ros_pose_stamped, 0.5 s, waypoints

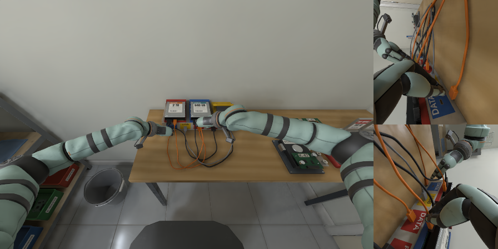R 548 -70 908, 60 0 -80, 6 100 4, 0, tips 14 32 105, 14 45 106, 6 37 55. L 549 82 857, 66 -14 -74, 14 99 -6, 0, tips 14 -35 106, 14 -43 105, 6 -38 53. Base. Head 0 40. Camera 153 0 1349, 67 0 -74, 0 -100 0
right_pose: {position: {x: 0.5480, y: -0.0698, z: 0.9083}, orientation: {x: 0.033, y: 0.949, z: 0.010, w: 0.314}}
right_gripper: {position: 0.0000}
right_thumb: {thumb_x: 0.0140, thumb_y: 0.0318, thumb_z: 0.1048}
right_index: {index_x: 0.0137, index_y: 0.0446, index_z: 0.1057}
right_middle: {middle_x: 0.0056, middle_y: 0.0375, middle_z: 0.0547}
left_pose: {position: {x: 0.5489, y: 0.0824, z: 0.8569}, orientation: {x: 0.055, y: 0.931, z: -0.055, w: 0.356}}
left_gripper: {position: 0.0000}
left_thumb: {thumb_x: 0.0140, thumb_y: -0.0355, thumb_z: 0.1057}
left_index: {index_x: 0.0141, index_y: -0.0428, index_z: 0.1054}
left_middle: {middle_x: 0.0056, middle_y: -0.0377, middle_z: 0.0534}
base: {forward: 0.0000, left: 0.0000, turn_left: 0.000}
head: {pan: -0.001, tilt: 0.691}

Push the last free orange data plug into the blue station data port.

right_pose: {position: {x: 0.5540, y: -0.0718, z: 0.9083}, orientation: {x: 0.033, y: 0.950, z: 0.007, w: 0.311}}
right_gripper: {position: 0.0009}
right_thumb: {thumb_x: 0.0133, thumb_y: 0.0410, thumb_z: 0.1019}
right_index: {index_x: 0.0151, index_y: 0.0360, index_z: 0.1026}
right_middle: {middle_x: 0.0056, middle_y: 0.0375, middle_z: 0.0531}
left_pose: {position: {x: 0.5499, y: 0.0816, z: 0.8572}, orientation: {x: 0.052, y: 0.931, z: -0.056, w: 0.357}}
left_gripper: {position: 0.0003}
left_thumb: {thumb_x: 0.0140, thumb_y: -0.0484, thumb_z: 0.1016}
left_index: {index_x: 0.0157, index_y: -0.0316, index_z: 0.1015}
left_middle: {middle_x: 0.0051, middle_y: -0.0373, middle_z: 0.0524}
base: {forward: 0.0002, left: 0.0002, turn_left: 0.000}
